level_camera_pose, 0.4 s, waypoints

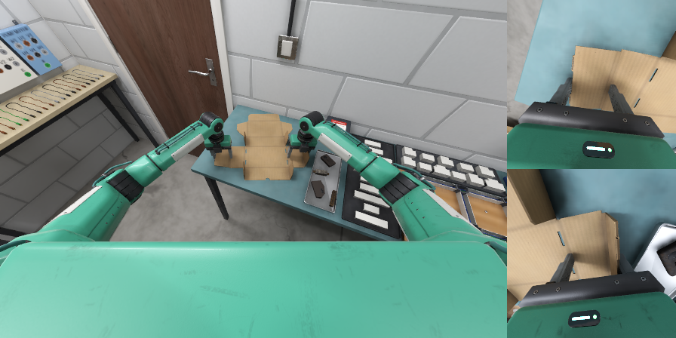R 213 656 518, -6 100 0, 100 6 0, 71. L -152 656 516, 6 100 0, 100 -6 2, 70. Base. Head 0 56. Camera 671, 0 83 56, 100 0 0
R553664379494600500600506500071 L462664379506600500600494502070 B500500500 E500500

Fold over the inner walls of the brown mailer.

R543664379493600499600507501070 L453664379507600500600493502069 E496501
